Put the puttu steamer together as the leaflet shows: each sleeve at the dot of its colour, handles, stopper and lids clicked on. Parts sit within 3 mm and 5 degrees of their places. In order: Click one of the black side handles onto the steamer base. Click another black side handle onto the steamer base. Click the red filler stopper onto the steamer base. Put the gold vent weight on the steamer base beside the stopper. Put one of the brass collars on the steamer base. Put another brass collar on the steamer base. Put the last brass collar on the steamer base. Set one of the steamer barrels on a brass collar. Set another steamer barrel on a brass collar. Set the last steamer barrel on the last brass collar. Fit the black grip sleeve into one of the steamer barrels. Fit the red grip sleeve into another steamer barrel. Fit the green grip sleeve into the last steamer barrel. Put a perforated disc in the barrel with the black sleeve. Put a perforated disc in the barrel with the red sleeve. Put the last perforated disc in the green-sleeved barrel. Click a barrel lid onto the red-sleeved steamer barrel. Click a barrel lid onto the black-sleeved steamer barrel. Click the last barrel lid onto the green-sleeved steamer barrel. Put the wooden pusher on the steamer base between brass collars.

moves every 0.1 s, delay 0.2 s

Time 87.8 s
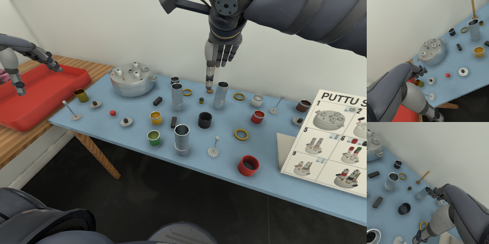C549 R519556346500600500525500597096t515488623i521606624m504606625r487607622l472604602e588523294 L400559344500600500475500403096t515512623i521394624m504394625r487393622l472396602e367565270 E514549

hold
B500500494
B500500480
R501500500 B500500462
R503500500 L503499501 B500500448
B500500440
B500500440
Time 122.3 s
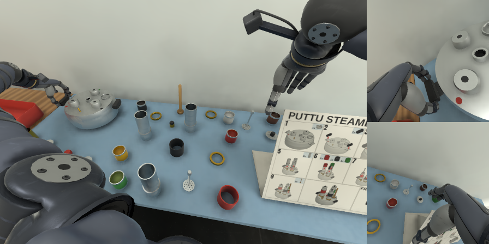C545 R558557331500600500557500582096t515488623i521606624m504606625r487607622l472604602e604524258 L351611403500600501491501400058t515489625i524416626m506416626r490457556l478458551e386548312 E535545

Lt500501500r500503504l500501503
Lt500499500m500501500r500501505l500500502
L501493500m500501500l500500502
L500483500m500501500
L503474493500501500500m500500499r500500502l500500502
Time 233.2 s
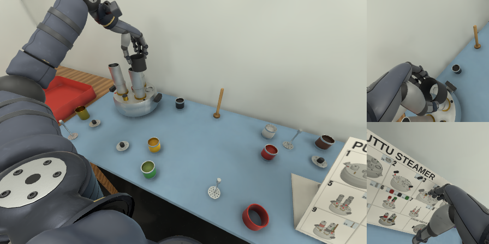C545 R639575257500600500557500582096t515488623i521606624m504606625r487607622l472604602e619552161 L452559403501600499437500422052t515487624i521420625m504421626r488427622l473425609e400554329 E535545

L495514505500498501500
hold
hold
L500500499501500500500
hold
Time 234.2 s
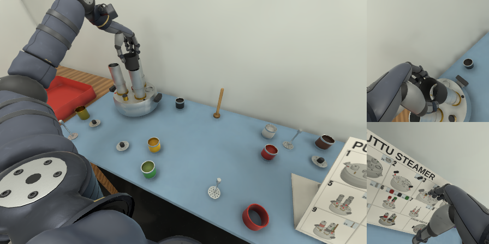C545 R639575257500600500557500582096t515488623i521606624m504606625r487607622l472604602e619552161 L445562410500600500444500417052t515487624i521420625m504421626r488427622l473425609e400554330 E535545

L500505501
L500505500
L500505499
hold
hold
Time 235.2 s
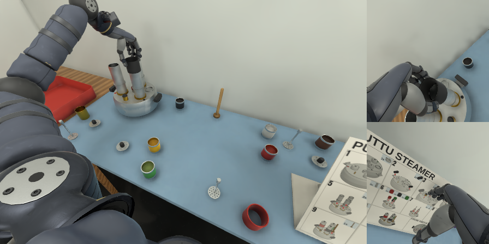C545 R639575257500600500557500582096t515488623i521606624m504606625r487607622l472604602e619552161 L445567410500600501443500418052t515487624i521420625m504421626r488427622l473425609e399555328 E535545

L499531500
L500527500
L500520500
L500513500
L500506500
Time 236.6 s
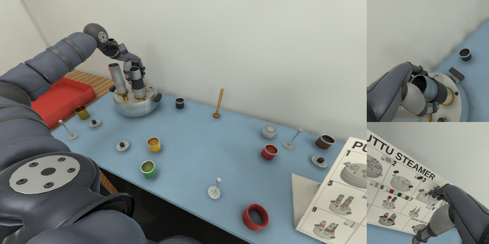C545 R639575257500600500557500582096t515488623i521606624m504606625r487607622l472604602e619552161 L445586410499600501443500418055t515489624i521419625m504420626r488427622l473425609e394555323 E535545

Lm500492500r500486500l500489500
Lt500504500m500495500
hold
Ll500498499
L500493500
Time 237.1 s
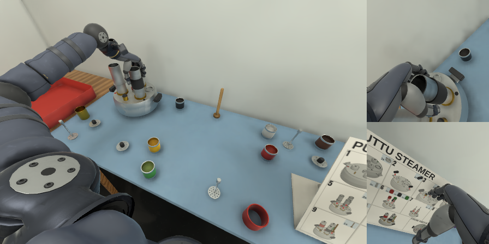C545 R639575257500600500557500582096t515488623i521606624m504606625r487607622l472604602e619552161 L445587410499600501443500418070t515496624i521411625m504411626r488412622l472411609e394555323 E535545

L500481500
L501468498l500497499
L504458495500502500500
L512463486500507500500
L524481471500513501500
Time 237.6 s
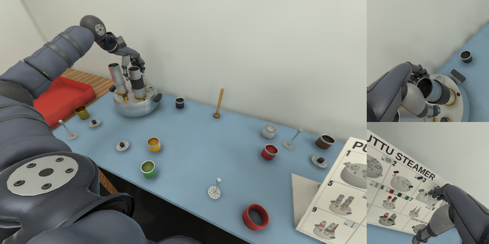C545 R639575257500600500557500582096t515488623i521606624m504606625r487607622l472604602e619552161 L445579410499600501443501418070t515496624i521411625m504411626r488410622l473412610e395555324 E535545

L533496461500518501500
L535504458499520500500
L534507458499520499500
L535509457499520499500
L535510457499519500500
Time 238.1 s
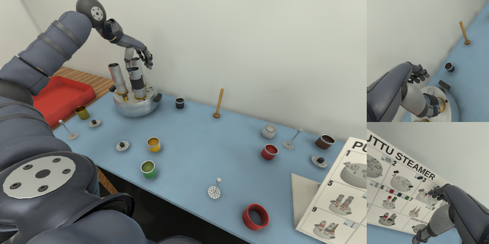C545 R639575257500600500557500582096t515488623i521606624m504606625r487607622l472604602e619552161 L458570395499600502424500435070t515496624i521411625m504411626r488410622l473410609e394554324 E535545

L536511458499519500500
L536511458499520499500
L535512458499520499500
L535512458499520500500
Re500501500 L535513458499520500500e511505512
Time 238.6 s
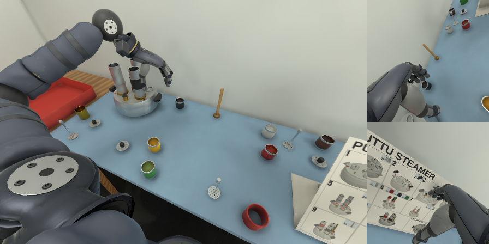C545 R639575257500600500557500582096t515488623i521606624m504606625r487607622l472604602e619552161 L477575372499600501406500466070t515496624i521411625m504411626r488410622l473410609e393554323 E535545

L535513458499519499500
L535512458500519499500
L535514458500520500500
L535514459499520500500
L535515458499519500500
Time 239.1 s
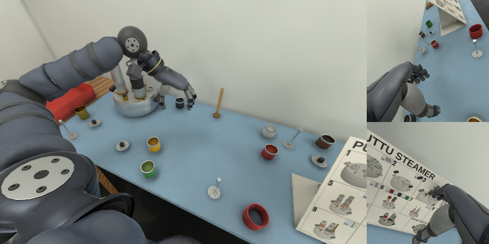C545 R639575257500600500557500582096t515488623i521606624m504606625r487607622l472604602e619552161 L496581349500600501400500502070t515496624i521411625m504411626r488410622l473410609e400557329 E535545

L535515458499519500500
L534515458500519500500
L534515458500519499500e544514520
L535515458499519499500e547513518
L535516459499519500500
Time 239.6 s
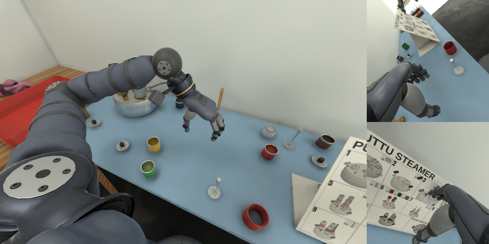C545 R639575257500600500557500582096t515488623i521606624m504606625r487607622l472604602e619552161 L515590327499600501407499538070t515496624i521411625m504411626r488410622l473410609e419565342 E535545

L534517459500519500500
L534518459500519500500
L534518459500519499500
L534519459500519499500
L533520460500519500500
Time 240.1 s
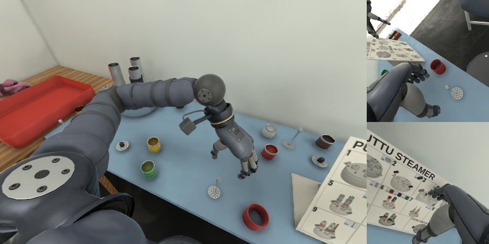C545 R639574257500600500557500582096t515488623i521606624m504606625r487607622l472604602e619552161 L533598304499600500427499568070t515496624i521411625m504411626r488410622l473410609e447573349 E535545

L531522462499518500500
L525522469499514499500
L517520479500510499500
L509513488500505499500
L503506495
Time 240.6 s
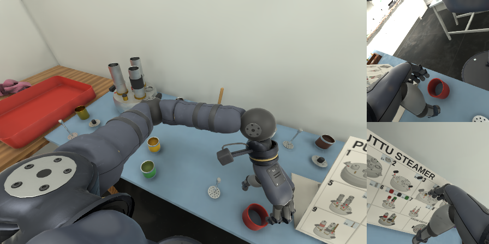C545 R639575257500600500557500582096t515488623i521606624m504606625r487607622l472604602e619552161 L550610284499600500453500588070t515496624i521411625m504411626r488410622l473410609e475582345 E535545

hold
L500500501500500500500
hold
L500499500
hold
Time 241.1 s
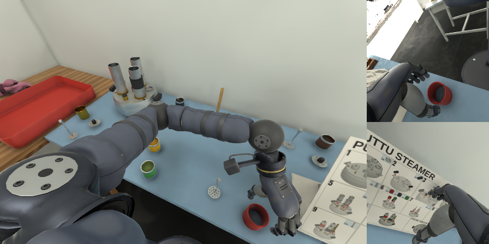C545 R639574257500600500557500582096t515488623i521606624m504606625r487607622l472604602e619552161 L553613281500600500457500590070t515496624i521411625m504411626r488410622l473410609e479584343 E535545

hold
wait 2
L499506500t500502500i500498500m500498499r500498500l499496499
L498513499500501500500
L498517499t500501500e495506499
L499517500e495505499
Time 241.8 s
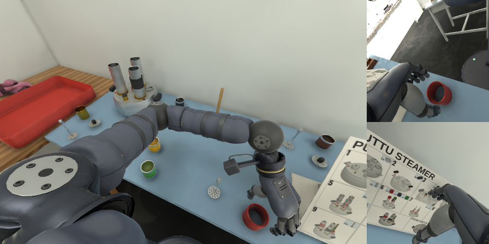C545 R639574257500600500557500582096t515488623i521606624m504606625r487607622l472604602e619552161 L553615281500600500457500590072t515497624i521410625m504410625r488409622l472408608e479584343 E535545

L500515501
L500512500
L500506500
hold
hold
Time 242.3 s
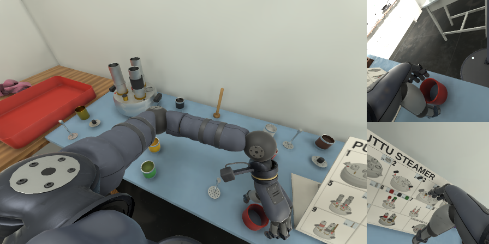C545 R639575257500600500557500582096t515488623i521606624m504606625r487607622l472604602e619552161 L552623281500600500458500591074t515498624i521409625m504409625r488408622l472406608e477588342 E535545

Lt500495500i500505500m500505500r500504500l501508502
Lt500494500l501509502
Lt500494500i500505500m500505500r500504500l500508501
Lt500495500i500505500m500505500r500504500l500505500
Lt500495500i500505500m500505500r500505500l500504500
Lt500495500i500505500m500505500l500504500
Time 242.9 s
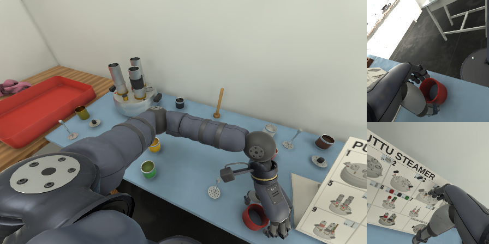C545 R639575257500600500557500582096t515488623i521606624m504606625r487607622l472604602e619552161 L552623281500600500458500591063t515492624i521414625m504414625r488413622l473416609e477588342 E535545

Lt500496500i500505500m500505500r500505500l500504500
Lt500501500i501500500m500504500r500505500l500504500
Lm500501500r500505500l500504500
Lt500493500i500503500r500505500l500501500
Lt501485499i499507500m500501500l500499500
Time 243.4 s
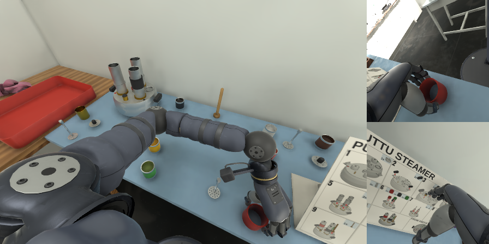C545 R639575257500600500557500582096t515488623i521606624m504606625r487607622l472604602e619552161 L552623281500600500458500591055t515490624i521419625m504420625r488420622l473422609e477588342 E535545

Lt501480498i499509499m501503500
L500498500t501483498i499510499m501505499
L499488500t501483498i500512499m501507499r500502500l500501500
L498475502500499500500m500507499
L492463508500496500500
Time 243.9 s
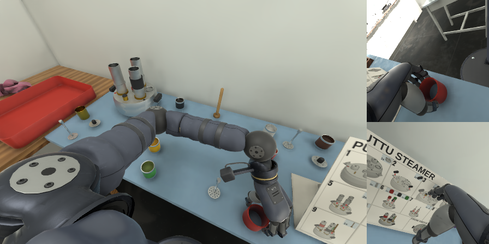C545 R639575257500600500557500582096t515488623i521606624m504606625r487607622l472604602e619552161 L552622281500600500458500591052t515486624i521418625m504419625r488424622l473422609e477588342 E535545

L485456515500493500500
L478456522500491500500
L473461528499488500500
L469466532499486500500
L467469534500485500500
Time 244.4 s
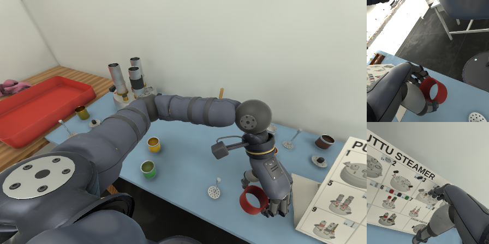C545 R639575257500600500557500582096t515488623i521606624m504606625r487607622l472604602e619552161 L545602288500600500448500585052t515486625i522419626m504420625r488426622l472423609e471578347 E535545

L465472536500485501500e447479504
L465475537500485501500
L464477537500484501500
L464479537500483501500
L464480538500483500500
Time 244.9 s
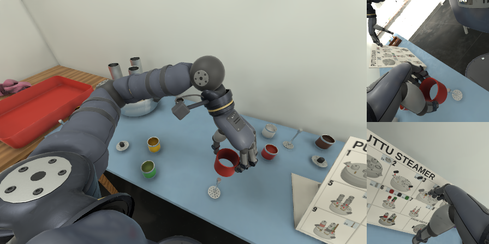C545 R639575257500600500557500582096t515488623i521606624m504606625r487607622l472604602e619552161 L527586307501600500426501567052t515486625i522419626m504420625r488426622l472423609e444568350 E535545

L463481538500484500500
L463483539500484501500
L463483539500483501500
L463484539500483501500
L462485539500483501500
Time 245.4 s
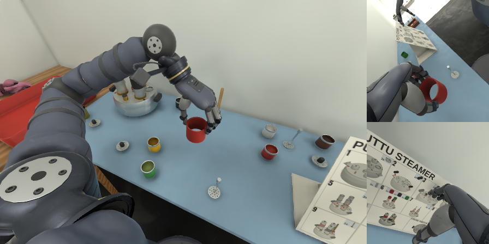C545 R639575257500600500557500582096t515488623i521606624m504606625r487607622l472604602e619552161 L507576328501600500409501541052t515486625i522419626m504420625r488426622l472423609e417561341 E535545

L462486539500483500500
L462486540500483500500
L462487540500483501500
L462487540501483501500
L462488540501482500500
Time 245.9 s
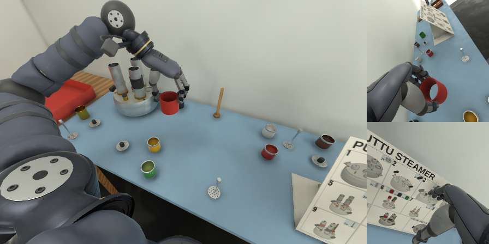C545 R639575257500600500557500582096t515488623i521606624m504606625r487607622l472604602e619552161 L486568349501600499400501509052t515486625i522419626m504420625r488426622l472423609e399555328 E535545

L462489540500482500500
L462490540500483501500
L462490540500483501500
L462491540501482500500
L461491540501482500500
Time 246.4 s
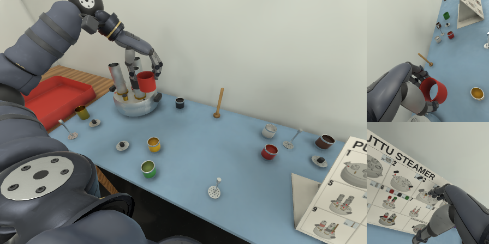C545 R639574257500600500557500582096t515488623i521606624m504606625r487607622l472604602e619552161 L466562371501600499403500477052t515486625i522419626m504420625r488426622l472423609e392552321 E535545

L461492540500482501500
L462493541500483501500
L463494541500483501500
L462495541501482501500e512500512
Re500499499 L462496541501482501500e513497514
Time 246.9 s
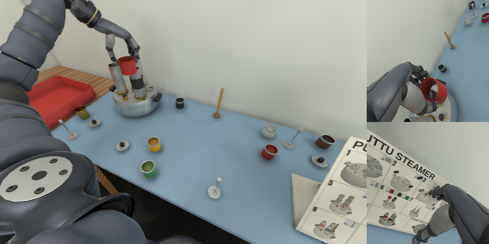C545 R639575257500600500557500582096t515488623i521606624m504606625r487607622l472604602e619552161 L444558393501600499415500447052t515486625i522419626m504420625r488426622l472423609e394553323 E535545

L462497540501482501500
L463500539501483501500
L467505537501485501500
L479512525501489501500
L490517512
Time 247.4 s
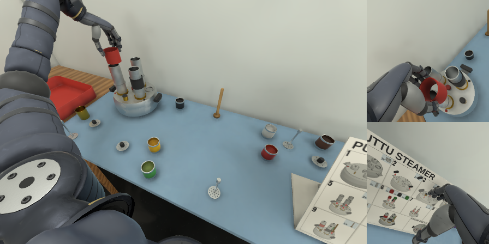C545 R639575257500600500557500582096t515488623i521606624m504606625r487607622l472604602e619552161 L424557414501600499437500422052t515486625i522419626m504420625r488426622l472423609e402552331 E535545

L496512504501498501500
hold
hold
hold
hold
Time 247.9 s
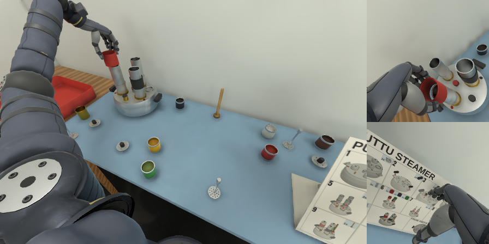C545 R639575257500600500557500582096t515488623i521606624m504606625r487607622l472604602e619552161 L419562419501600500443500418052t515486625i522419626m504420625r488426622l472423609e404553333 E535545

hold
L501501500
L503503500
L503504500
L502505500500501501500
L500505500
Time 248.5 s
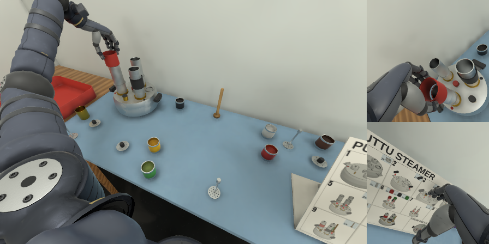C545 R639575257500600500557500582096t515488623i521606624m504606625r487607622l472604602e619552161 L420563419500600500443500418052t515486625i522419626m504420625r488426622l472423609e403553332 E535545

L500504500500500500500
hold
hold
L500501500
L500510500
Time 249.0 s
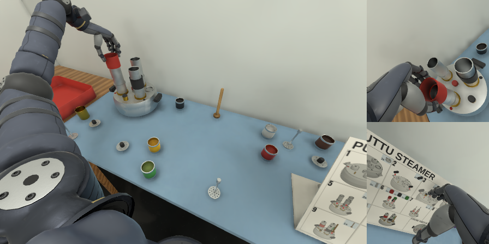C545 R639575257500600500557500582096t515488623i521606624m504606625r487607622l472604602e619552161 L420565419500600500443500418052t515486625i522419626m504420625r488426622l472423609e403554332 E535545

L499520500
L499528500
L500532500
L500531500
L500526499
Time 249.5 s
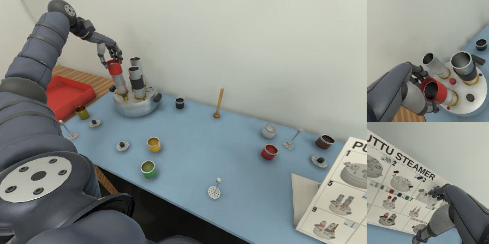C545 R639575257500600500557500582096t515488623i521606624m504606625r487607622l472604602e619552161 L420575419500600500443500418052t515486625i522419626m504420625r488426622l472423609e400555329 E535545

L500520499
L499513500
L500506500
L500502500
hold
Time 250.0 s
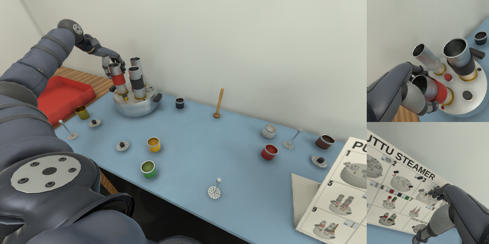C545 R639575257500600500557500582096t515488623i521606624m504606625r487607622l472604602e619552161 L420586419500600500443500418052t515486625i522419626m504420625r488426622l472423609e396556325 E535545

hold
hold
hold
L501501500
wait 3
R500493500 Lt501491499i500506499m500503499
R500487500 Lt500499500i500500501m500501500
R500485501 Lt500502500i500498500m500498500r500498500l500498500
R500487500 Lt500503500i500497500m500497500r500497500l500497500
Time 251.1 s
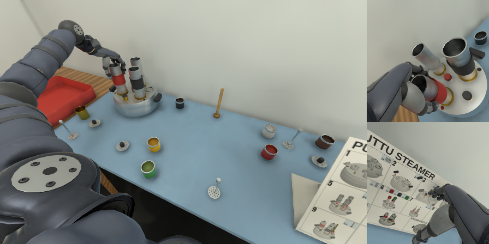C545 R639574257500600500557500582096t515488623i521606624m504606625r487607622l472604602e619552161 L420586419500600500443500418052t515487625i522419626m504420625r488426622l472423609e396556325 E535545

R500492500 Lt500503500i500496500m500496500r500495500l500495500
Lt500508500i500493500m500493500r500488500l500490500
Lm500494500r500487500l500489499
L500497500t500505500l500492499
L500487500i499499500
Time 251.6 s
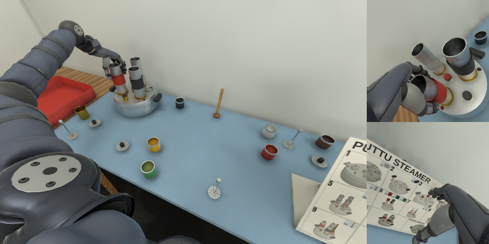C545 R639569257500600500557500582096t515488623i521606624m504606625r487607622l472604602e620552163 L420587419500600500443500418062t514492625i522414626m504415625r488420622l472417610e396556325 E535545

L500475500t501500500
L500461500
L503453497
L515458487
L529468475
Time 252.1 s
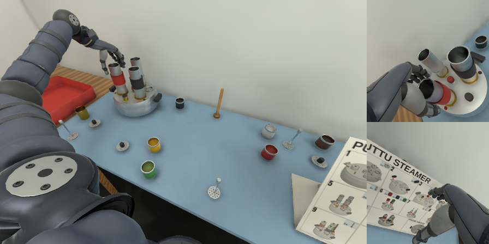C545 R639569257500600500557500582096t515488623i521606624m504606625r487607622l472604602e620552163 L420576419500600500443500418071t515496625i521410626m504411625r488410622l472409609e398556328 E535545

L536477467
L540483465
L542488465
L542491464
L542493464
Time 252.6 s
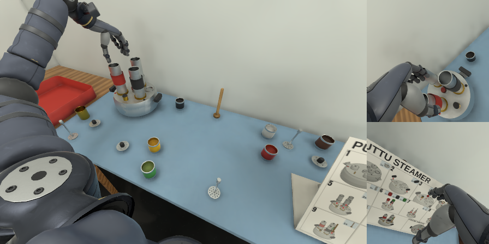C545 R639569257500600500557500582096t515488623i521606624m504606625r487607622l472604602e620552163 L435560407499600501443500418071t515496625i521410626m504411625r488410622l472409609e396554326 E535545

L542495463
L543497463
L543499464
L541502466499501499500
L537506468e506500507
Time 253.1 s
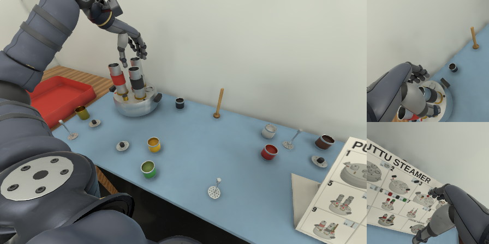C545 R639569257500600500557500582096t515488623i521606624m504606625r487607622l472604602e620552163 L458556387499600501443500418071t515496625i521410626m504411625r488410622l472409609e394553324 E535545

Re499498499 L528511476e503499503
L517513485
L507509493
hold
hold
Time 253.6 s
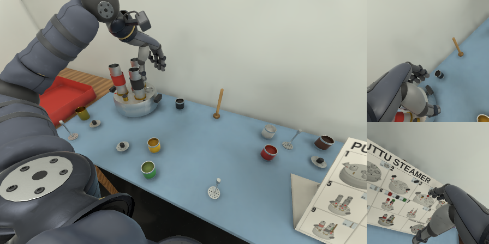C545 R639569257500600500557500582096t515488623i521606624m504606625r487607622l472604602e620552163 L475561372500600500443500418071t515496625i521410626m504411625r488410622l472409609e397554326 E535545

hold
hold
hold
L500500500 B500500495
B500500486
B500500475
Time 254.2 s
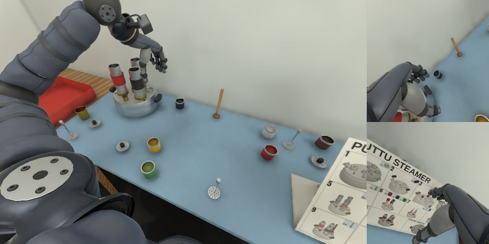C545 R639569257500600500557500582096t515488623i521606624m504606625r487607622l472604602e620552163 L475562372500600500442500418071t515496625i521410626m504411625r488410622l472409609e397554326 E535545

R501500499 L502500499 B500500466
R501500498 B500500457
L501500500 B500500449
B500500441
L501499500 B500500435
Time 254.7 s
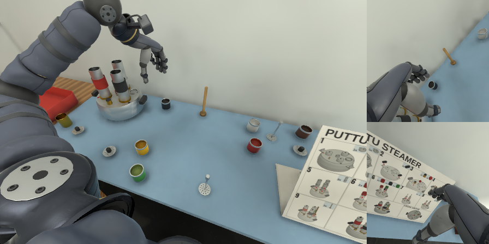C545 R639569257500600500557500582096t515488623i521606624m504606625r487607622l472604602e621552165 L475562372500600500442500418071t515496625i521410626m504411625r488410622l472409609e395554324 E535545

R500500499 B500500429
B500500425
B500500422
R500500499 B500500420
L500500500 B500500418
